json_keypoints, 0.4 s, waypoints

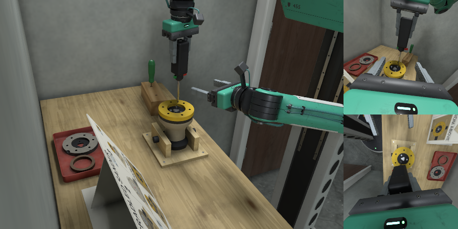R 319 -331 342, -1 0 -100, 100 0 -1, 42. L 318 -201 289, 0 -99 -17, -100 0 0, 85. Base. Camera 954 380 710, -56 -65 -52, -77 63 4
{"right": {"points": [320.2, -331.5, 461.6, 287.8, -331.1, 342.0, 349.8, -330.8, 341.3]}, "left": {"points": [318.0, -82.8, 308.4, 265.9, -201.3, 288.4, 370.9, -201.0, 288.7]}, "base": [0.0, 0.0, 0.000]}

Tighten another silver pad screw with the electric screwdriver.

{"right": {"points": [320.2, -333.1, 458.8, 292.9, -332.7, 339.1, 344.9, -332.5, 338.5]}, "left": {"points": [319.2, -82.5, 307.9, 267.1, -201.0, 287.9, 372.1, -200.6, 288.1]}, "base": [0.1, 0.0, 0.000]}
